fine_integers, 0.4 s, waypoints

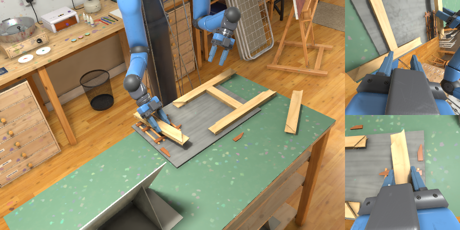R 450 -347 69, 65 14 -75, 21 -98 0, 45. L 343 50 165, 14 -60 -79, -42 -75 50, 49. Base. Camera 1387 -829 1028, -66 38 -65, 58 81 -11
45036,-34745,6911,-28528,-3025,-10801,4466,34333,4969,16530,24640,-4911,3583,4888,0,0,0

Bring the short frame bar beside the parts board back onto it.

46981,-21907,5648,-29127,-725,-11192,3469,34344,4927,16562,24636,-4911,3586,4888,3,-2,-1
